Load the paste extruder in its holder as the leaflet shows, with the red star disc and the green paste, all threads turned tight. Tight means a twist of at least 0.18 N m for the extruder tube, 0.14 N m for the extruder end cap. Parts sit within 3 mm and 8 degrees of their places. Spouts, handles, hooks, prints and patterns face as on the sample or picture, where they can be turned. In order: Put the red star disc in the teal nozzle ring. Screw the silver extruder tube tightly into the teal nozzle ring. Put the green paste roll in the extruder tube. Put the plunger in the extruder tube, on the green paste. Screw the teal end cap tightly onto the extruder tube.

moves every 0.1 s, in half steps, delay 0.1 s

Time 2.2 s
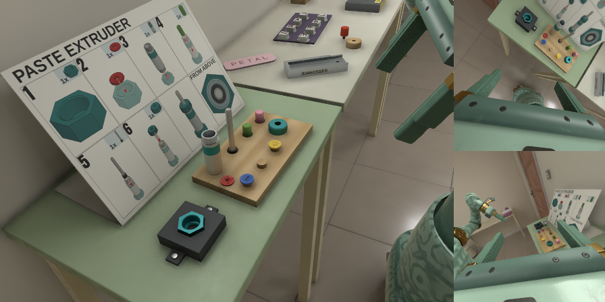C539 R567539453436507424425515564110e633599510 L545560343461591518512486598110e588550277

hold
B502496500
B508485500
R501500504 B515472500
B520461499
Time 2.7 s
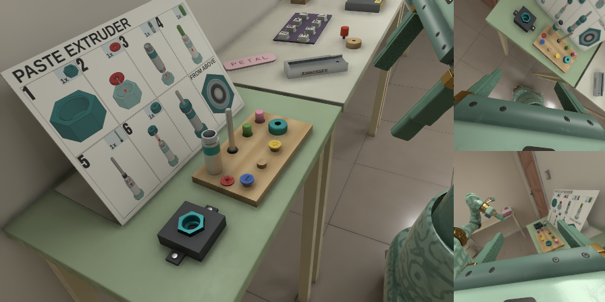C539 R566538456436507424425515565110e633599513 L545560347461590518512485598110e588550280

L500498508 B523455499
B523455500
B520461500
B515472500
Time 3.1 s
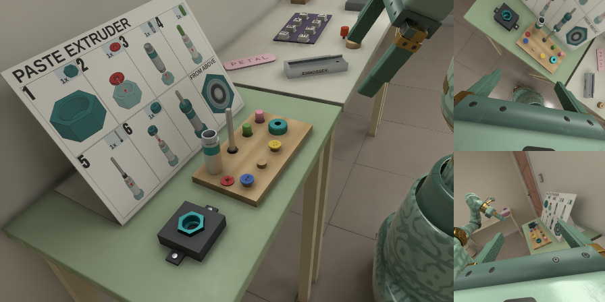C539 R564539478436507424425516565110e630598533 L542560369462591518512486598110e585550299

B507486500
hold
hold
hold
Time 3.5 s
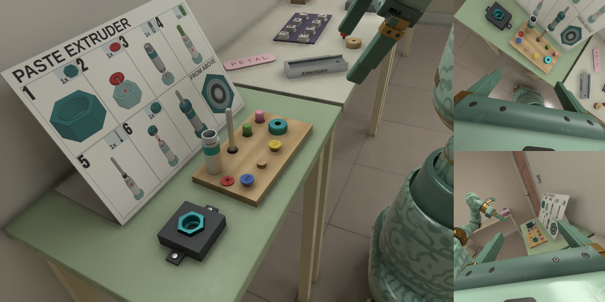C539 R563539483436507424425515564110e629599541 L541560374461591518512486598110e584549308

hold
hold
hold
hold
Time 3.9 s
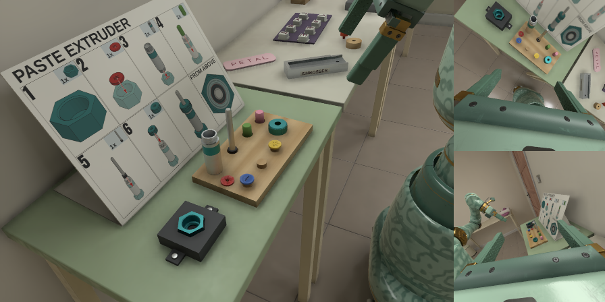C539 R563539483436507424425515565110e629599541 L541560374462591518512486598110e584550308

R500500500
hold
hold
L479506500499506502460
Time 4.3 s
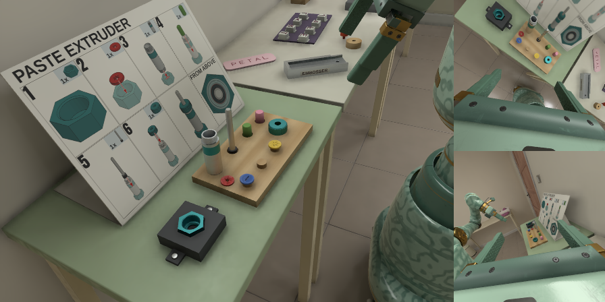C539 R563539483436507424425515565110e629599541 L541560374462591518512486598110e584550308

L456516500497512503460
L435540499495516505460
L425562500495518505470
L421574501495518505500
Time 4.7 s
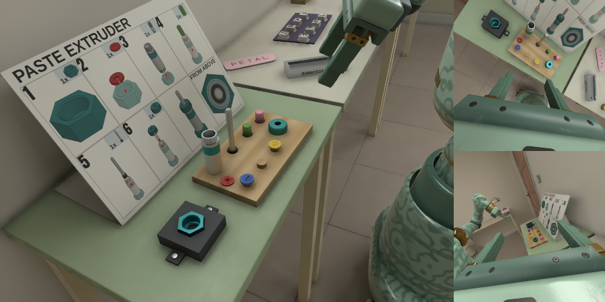C539 R563539483436507424425515565110e629599541 L531566374461590519521488597050e583550308

L421576501495516505500
L423578500496516507500
L423580500496518507500
L425580500496518507500
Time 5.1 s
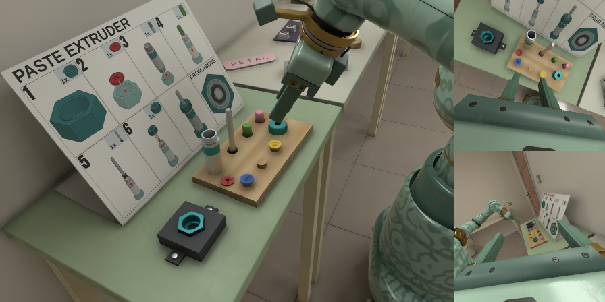C539 R563539483436507424425515565110e629599541 L515583374461590521533492594040e582548308

L425578500496516507500e455390525
L427574499496516507500e441408541
L432568502495518505500e436446547
L445552503497516505500
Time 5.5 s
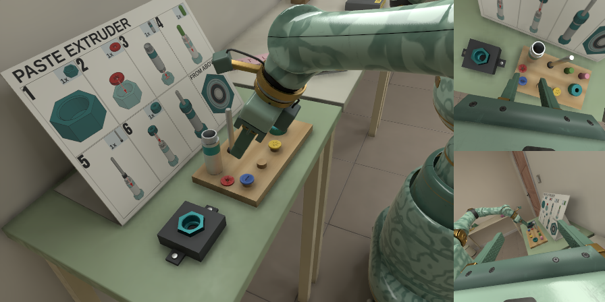C539 R563539483436507424425515565110e629599541 L499599374460589523545497589040e573528313

L457536502498514507500
L475518501
hold
hold
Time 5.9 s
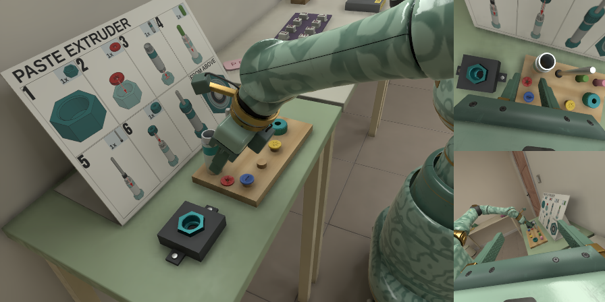C539 R563539483436507424425515565110e629599541 L492606374460588524551500586040e565525320

hold
L502498501500502500500
hold
L500508500500500500496
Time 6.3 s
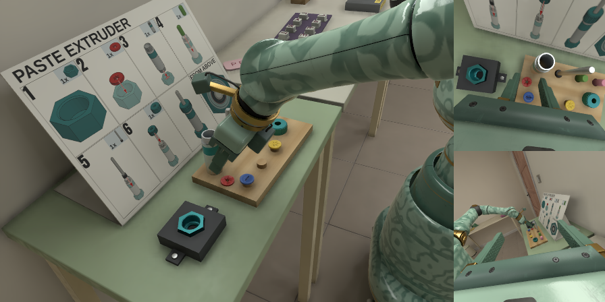C539 R563539483436507424425515565110e629599541 L492606375460588525552500585040e565525320

L499524498
L499536498
L502540499
L502534499
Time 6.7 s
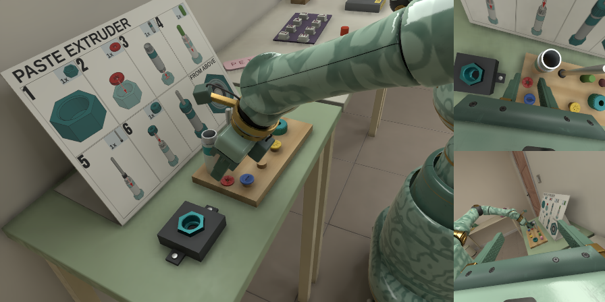C539 R563539483436507424425515565110e629599541 L492612374460588525552500585036e563526321

L502524499
L500514500
hold
hold
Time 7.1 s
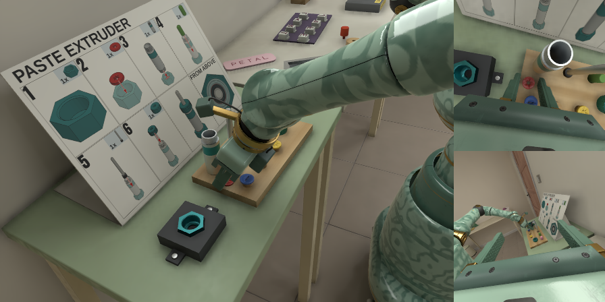C539 R563539483436507424425515565110e629599541 L492616374460588525552500585036e561527322

L502498499500500500487
hold
hold
hold
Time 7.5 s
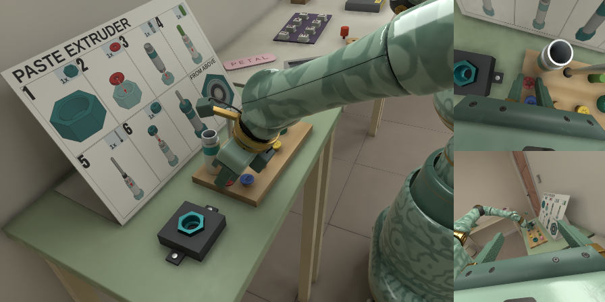C539 R563539483436507424425515565110e629599541 L492616374460588525552500585025e561527322

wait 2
L496486495500486500500
L492472486500472500500
L486464473500466500500
L481464460500464500500
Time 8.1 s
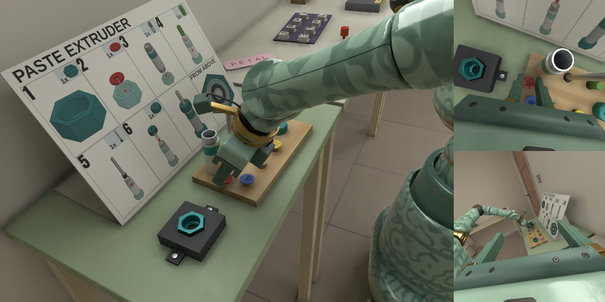C539 R563539483436507424425515565110e629599541 L491613372457588519541500591025e562526322

L473470449500462500500
L470478444500462500500
L469488442500462500500
L469494442500462500500
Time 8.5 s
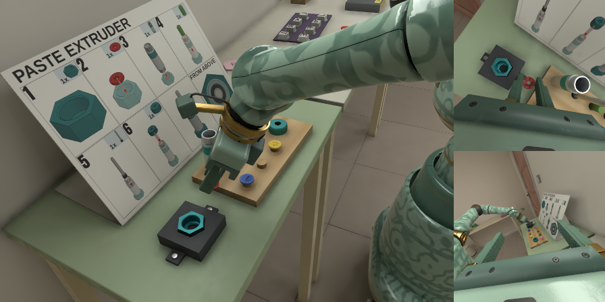C539 R563539483436507424425515565110e629599541 L485607362454588507514500599025e563525321

L472500445500464500500
L474504451500464500500
L481508460498466501500
L487508468498470501500
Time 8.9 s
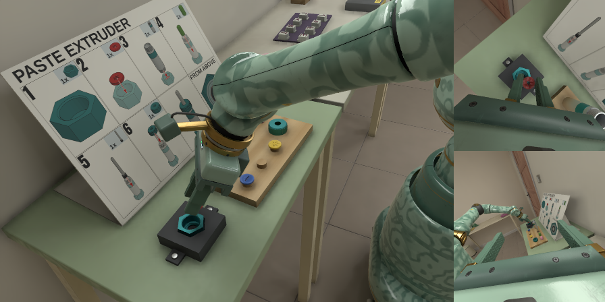C539 R563539483436507424425515565110e629599541 L479608350454588495487499599025e561525322

L493504483500482500500
hold
hold
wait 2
L500510500
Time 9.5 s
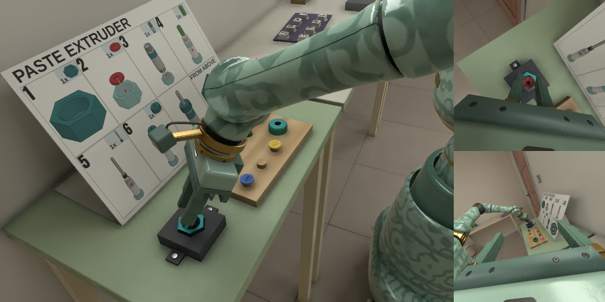C539 R563539483436507424425515565110e629599541 L478609347454588489476500597025e559524325

L499520498
L499520498
L500512500
hold
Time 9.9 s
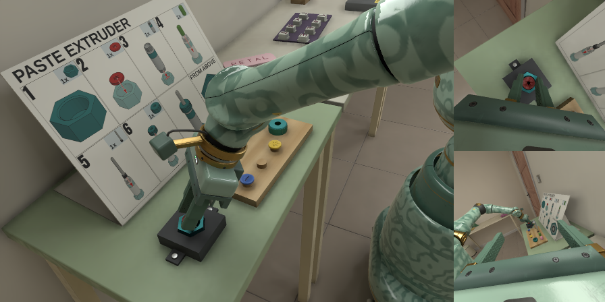C539 R563539483436507424425515565110e629599541 L477612347455588489477500597025e558526325

L502500499
hold
hold
L500500500500500500511
hold
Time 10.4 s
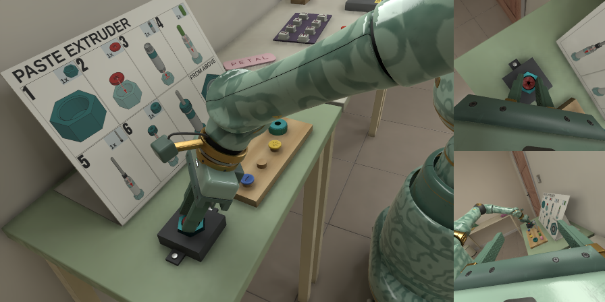C539 R563539483436507424425515565110e629599541 L477613347454588489477500597025e558526325

hold
hold
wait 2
L504482507504490493516
L509464516508482485500
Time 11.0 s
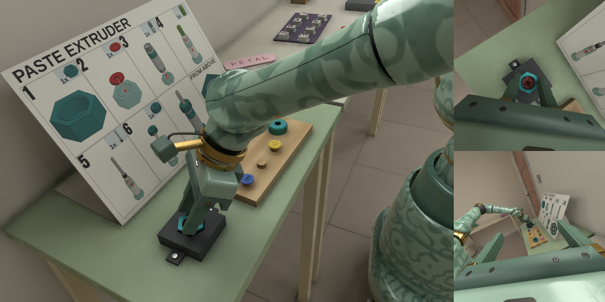C539 R563539483436507424425515565110e629599541 L477613347454588489477500597036e558526326

L512450536511478480500
L516444552511476478500e486474525
L519444561511474478500e482470532
L520452565513474478500
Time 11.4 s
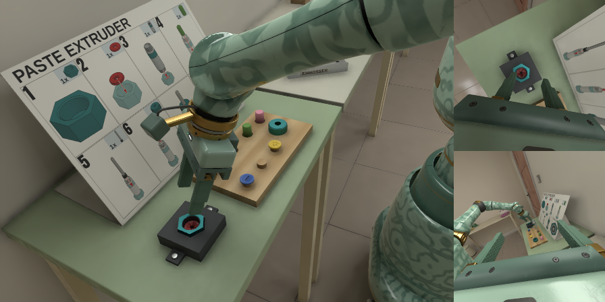C539 R563539483436507424425515565110e629599541 L480603354467594490462497592052e556521329

L518458572513476480500
L519464576511476480500
L519472576511476478500
L519480569513476478500
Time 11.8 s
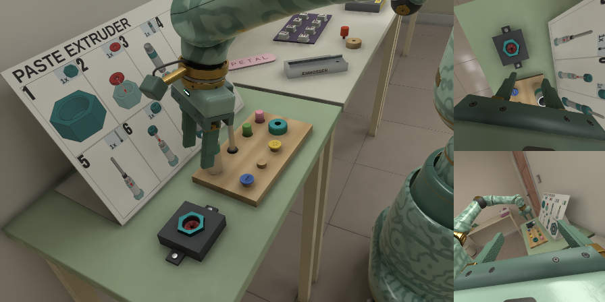C539 R563539483436507424425516565110e629598541 L483594369483598493445497583052e551515338

L516492558511478480500
L514500542510480483500
L508504523
L502500508503496497500
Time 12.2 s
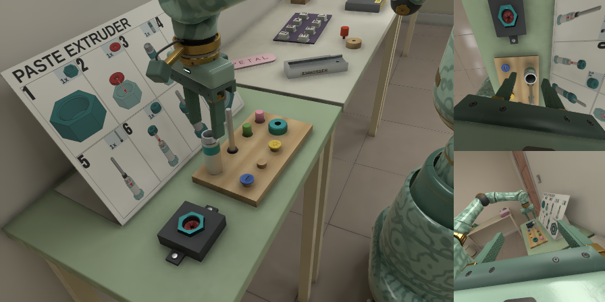C539 R563539483436507424425515565110e629598541 L487592381499600499431500573052e547514346

hold
hold
hold
hold
L501522498500500500490
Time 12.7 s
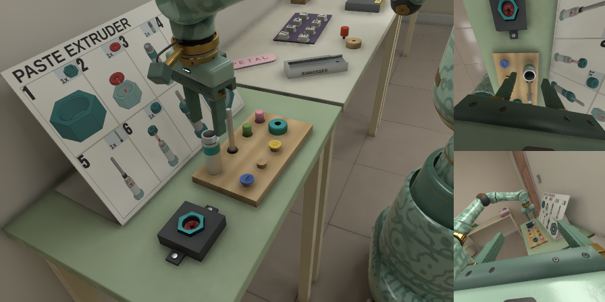C539 R563539483436507424425515565110e629598541 L487592382500600500430500572052e546514347

L499542496
L499552496
L500548500e492526500
L502536501e494522500
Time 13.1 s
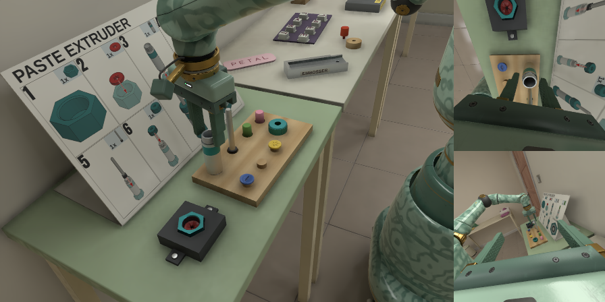C539 R563539483436507424425516565110e629598541 L487600382500600500430500571042e545517347

L500524500e496516499
hold
hold
L502500499
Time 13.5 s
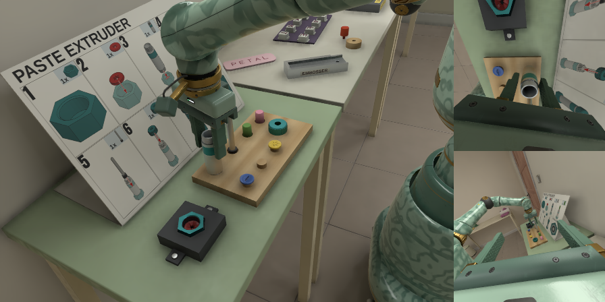C539 R563539483436507424425515565110e629598541 L487605382500600500430500572042e544521347

L502500499500500500483
hold
hold
hold
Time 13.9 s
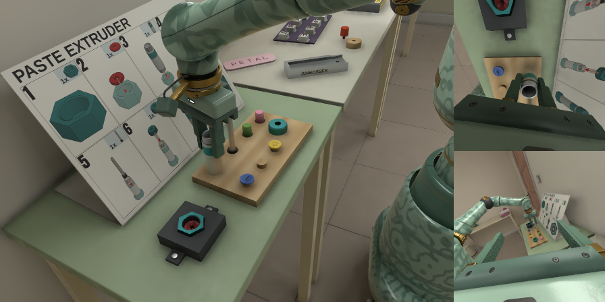C539 R563539483436507424425516565110e629598541 L487605382500600500430500572031e544521347

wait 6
L502470499
L501446496500498500500
L496446472500488500500
L489462447500476500500
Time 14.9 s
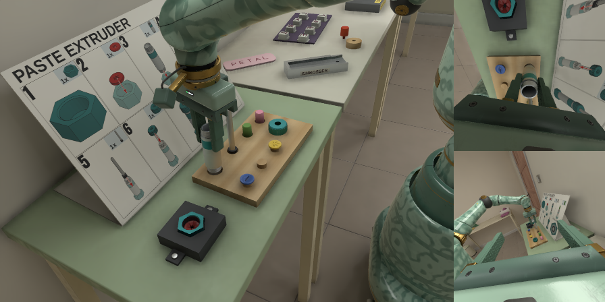C539 R563539483436507424425515565110e629598541 L487600382500600500430500571031e545518347

L485476430500468500500
L483486424500466500500
L484490421500468500500
L484494421498468501500e507514479
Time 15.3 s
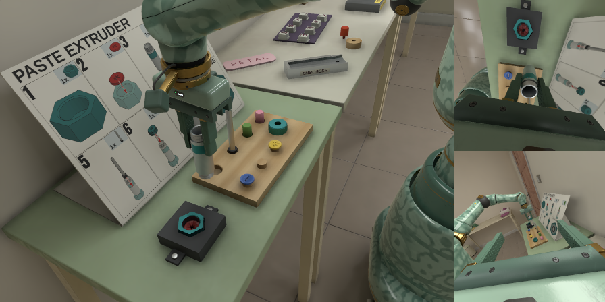C539 R563539483436507424425515565110e629599541 L484594368500600501417500555031e548517342

L486500425498468501500
L485504431500468500500
L489506447500470500500
L492508463500476500500
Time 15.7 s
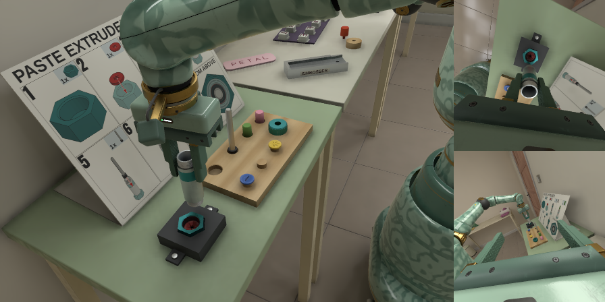C539 R563539483436507424425515565110e629598541 L480594353500600501406500534031e549520338

L497504480500486500500
hold
hold
L501498502498500501500
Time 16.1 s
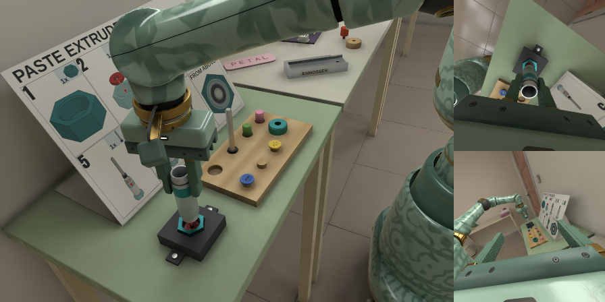C539 R563539483436507424425515565110e629598541 L479596347500600501403500523031e549521338

hold
hold
L499506498
L499514498
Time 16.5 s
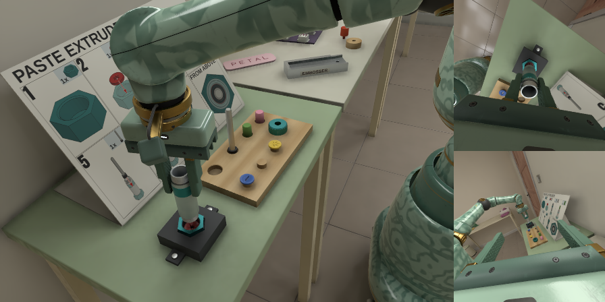C539 R563539483436507424425515565110e629598541 L479596348500600500403500523031e549521338

L499516498
L500512500
L500510500
L502508501
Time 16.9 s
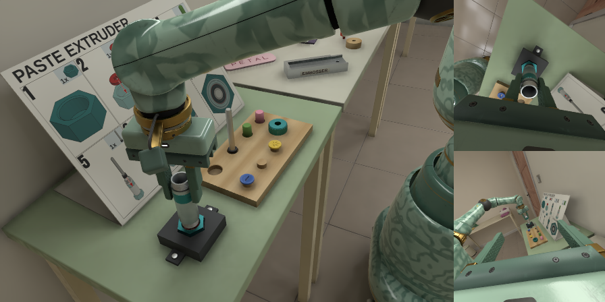C539 R563539483436507424425516565110e629598541 L479599347500600500403500523031e548523339

L502504499
hold
hold
L500502500500544500505
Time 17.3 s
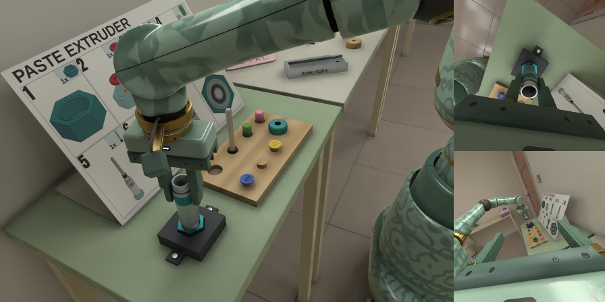C539 R563539483436507424425515565110e629598541 L479600347500600500403500523031e548523339

L500502500500588500500
L500502500501608502500e500508494
L502502499501612502500
L502502499499612502500
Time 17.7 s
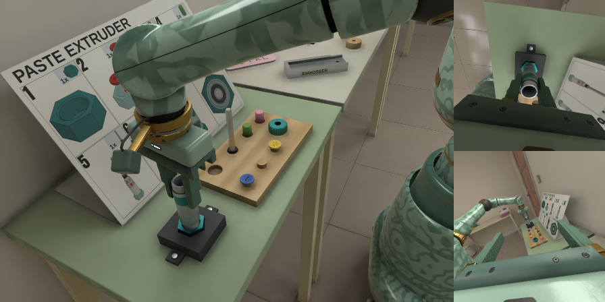C539 R563539483436507424425516565110e629599541 L479600347500600500426500567031e548524339

L502502499498612501500
L501502498500612500500
L501502498500612500500
L501502498498610501500e500508494
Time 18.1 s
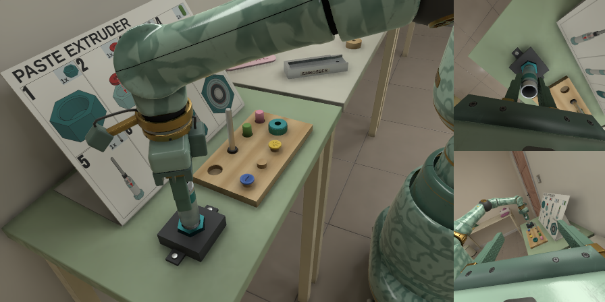C539 R563539483436507424425515565110e629599541 L479600348500600500498500600031e548524339

L501502498498610501500
L501502498500610500500
L501502498498610501500
L501502498498610501500
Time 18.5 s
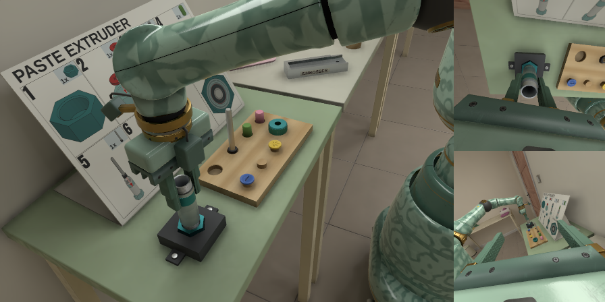C539 R563539483436507424425515565110e629599541 L479600348500600501570499571031e548525338

L501502498498610501500
L501502496498610501500
L501502496499610502500e500506494
L501502496499610502500
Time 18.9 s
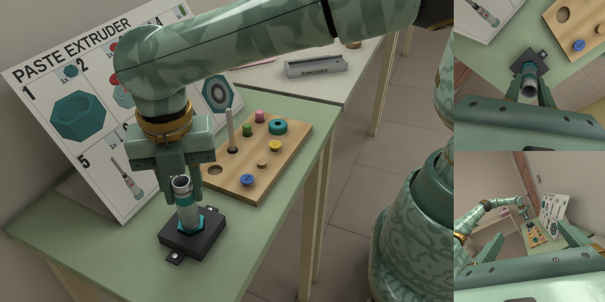C539 R563539483436507424425515565110e629599541 L479600348500600501600500499031e548524338

L501502496498610501500
L499502496498610501500
L499502498497604503500
L499502498497566503500
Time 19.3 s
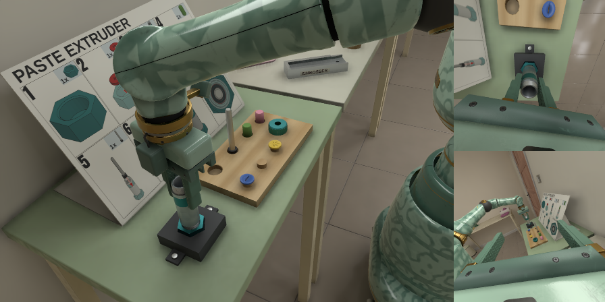C539 R563539483436507424425515565110e628599541 L479600348500600501569501427031e548525338

L499500496498526501500
hold
hold
L499502498499498502510
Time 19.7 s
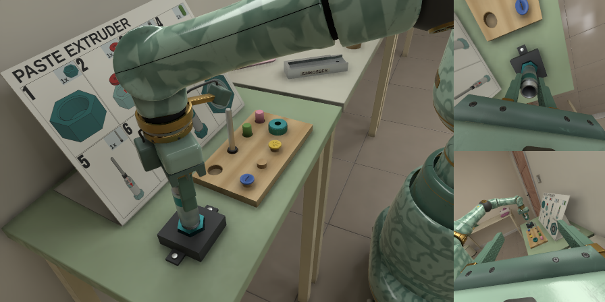C539 R563539483436507424425515565110e628599541 L479600348501600501544501410031e548525338

L499502498498498501508
hold
hold
L502498499501494502500
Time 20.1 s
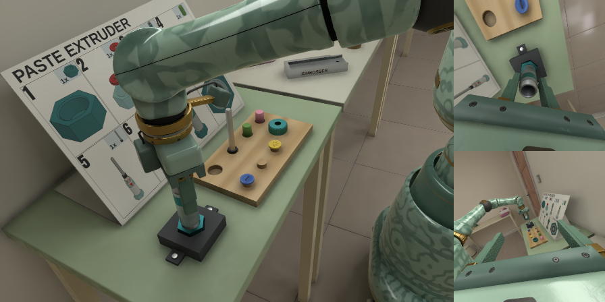C539 R563539483436507424425515565110e628599541 L479601347500600500545500410039e548525338

Re502500499 L502498499501458502500e502506493
L500498500500416500500
L500498500500394500500
L500498500502388499500
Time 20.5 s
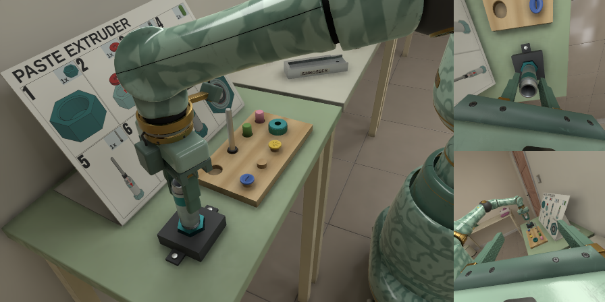C539 R563539483436507424425515565110e629599541 L479600347500600500569500428039e548525337

L502498499502388499500
L500498500502386499500e499502498
L500500500500388500500
L502500499500388500500
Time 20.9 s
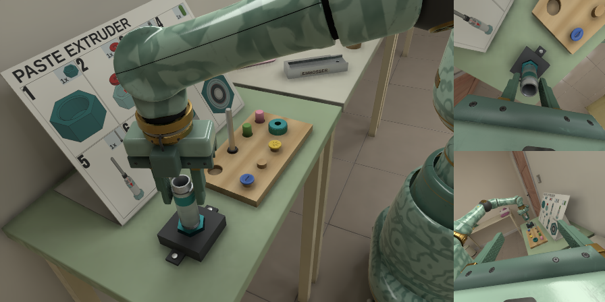C539 R563539483436507424425515565110e629599541 L479600347500600500600500501039e548525338

L502498501502388499500
L502498499502388499500e499500498
L500498500500386500500
L500500500500386500500
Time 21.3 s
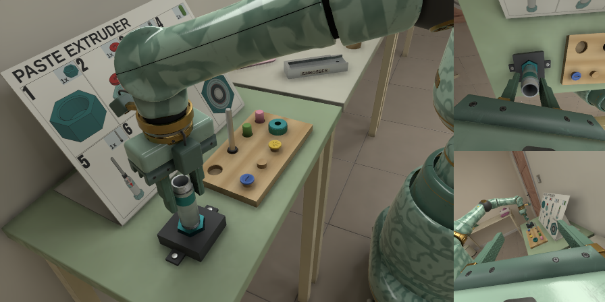C539 R563539483436507424425515565110e629599541 L479600347500600500567500574039e548525338

L500500500502388499500
L500498500502388499500e499502498
L502498499500388500500
L502500499499388498500
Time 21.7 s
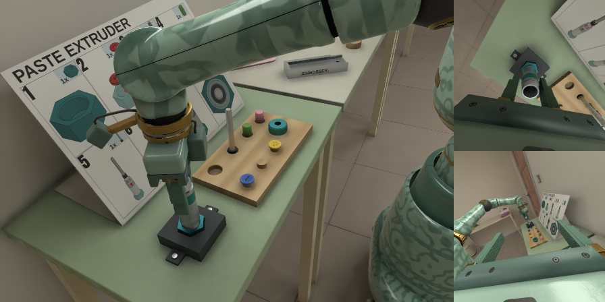C539 R563539483436507424425515565110e629599541 L479600347500600500491500600039e548524338

L502500499502386499500
L500498500502386499500
L502498499502388499500e499500498
L501498502500388500500
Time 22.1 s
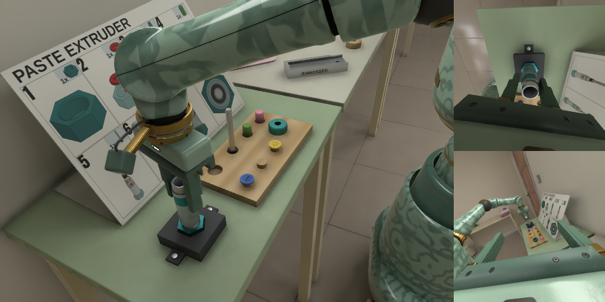C539 R563539483436507424425516565110e629599541 L479600347500600500421500561039e548523339

L502500499499386498500
L500500500501388498500
L500498500502388499500e500500500
L502498499500388500500
